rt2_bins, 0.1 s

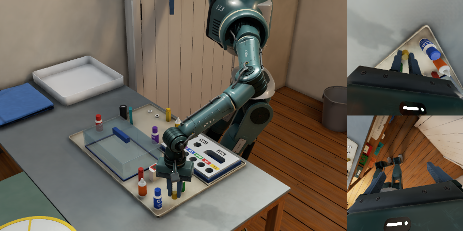R 306 -294 350, 0 0 -100, 0 -100 0, 110. L 318 674 50, 0 0 -100, 97 -25 0, 19. Base. Camera 353 1710 985, -2 -85 -53, -100 3 0

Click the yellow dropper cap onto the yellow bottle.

0 128 128 128 128 128 128 0 128 121 144 128 128 131 255 128 128 128
